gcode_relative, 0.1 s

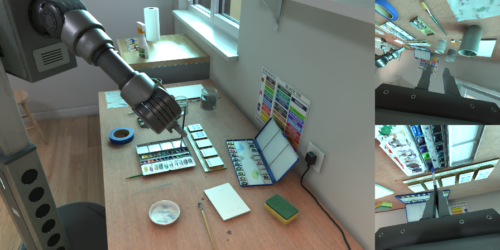R 361 -459 118, 47 -40 -79, 64 77 -1, 6. L 581 103 223, 12 -87 -47, 98 18 -9, 26. Base. Camera -455 -1044 786, 70 48 -53, 57 -82 0

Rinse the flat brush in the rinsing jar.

T1 G91 G1 X9.5 Y-3.9 Z1.0 A-0.3 B-0.2 C0.0 S0.0
